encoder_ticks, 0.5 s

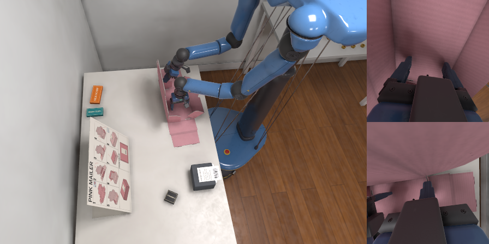R joints -9 -3 97 -4 -68 9, 506 -165 872, 44 0 -90, 1 -100 1, 0. L joints -30 15 67 0 -82 -59, 452 -4 805, 0 0 -100, -100 0 0, 80. Torso joints 786. Base. Camera 707 860 2180, -16 -47 -87, -97 23 5
1950,2009,3155,2001,1274,2149,0,1702,2214,2813,2049,1112,1371,80,786,0,0,2048

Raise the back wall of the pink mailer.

1953,2020,3119,2003,1293,2147,0,1687,2056,3193,2010,955,1382,80,786,0,0,2048
